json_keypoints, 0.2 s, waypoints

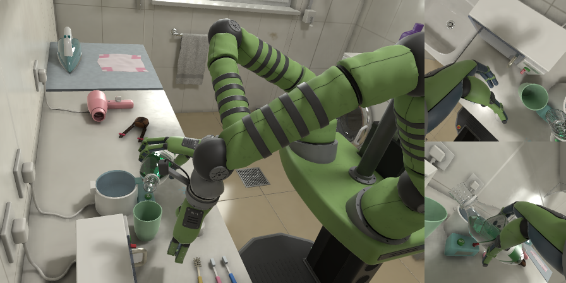R 643 -88 107, 38 -40 -83, 79 -33 52, 83, tips 15 -6 146, 23 92 145, 6 93 145. L 638 126 110, -13 -61 -78, -34 -71 62, 73, tips 15 3 145, 23 -85 144, 6 -85 143. Camera 822 614 704, -35 -75 -56, -94 32 15
{"right": {"points": [597.2, -39.4, 206.7, 602.2, -70.8, 80.0, 683.5, -104.7, 133.5], "thumb": [14.7, -5.6, 145.5], "index": [22.6, 92.3, 145.3], "middle": [5.9, 92.6, 145.3]}, "left": {"points": [653.6, 199.5, 203.2, 621.9, 92.9, 138.6, 653.3, 158.5, 81.3], "thumb": [14.7, 2.6, 144.7], "index": [22.8, -84.8, 143.7], "middle": [6.4, -84.9, 143.2]}}

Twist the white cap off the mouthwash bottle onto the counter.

{"right": {"points": [599.1, -33.3, 203.4, 608.1, -73.1, 82.3, 678.0, -99.7, 128.0], "thumb": [14.3, 14.7, 148.6], "index": [21.4, 67.4, 142.3], "middle": [5.7, 80.3, 143.0]}, "left": {"points": [653.6, 199.4, 203.4, 621.8, 92.8, 138.8, 653.3, 158.5, 81.4], "thumb": [14.8, 2.7, 144.7], "index": [22.8, -84.9, 143.7], "middle": [5.9, -85.6, 143.2]}}
